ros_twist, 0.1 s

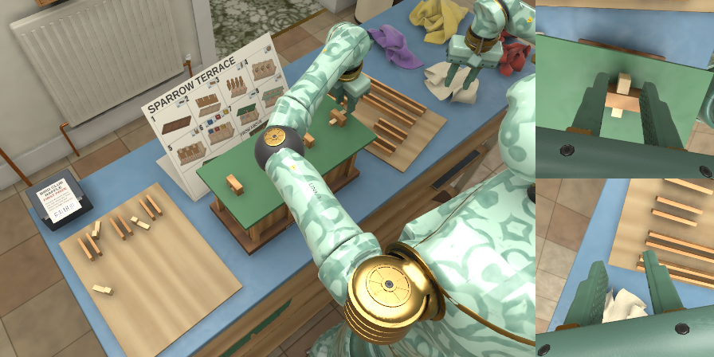R 417 -323 263, 1 1 -100, 65 76 1, 34. L 512 -52 236, 4 -19 -98, -99 -16 -1, 30. Base. Camera -41 471 1005, 48 -26 -83, -48 -88 0

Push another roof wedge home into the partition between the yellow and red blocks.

right_twist: {linear: {x: 0.000, y: 0.000, z: 0.000}, angular: {x: 0.00, y: 0.00, z: 0.00}}
right_gripper: {position: 0.034}
left_twist: {linear: {x: -0.020, y: 0.193, z: 0.044}, angular: {x: 0.17, y: 0.00, z: -0.28}}
left_gripper: {position: 0.030}
cmd_vel: {linear: {x: 0.000, y: 0.000}, angular: {z: 0.00}}
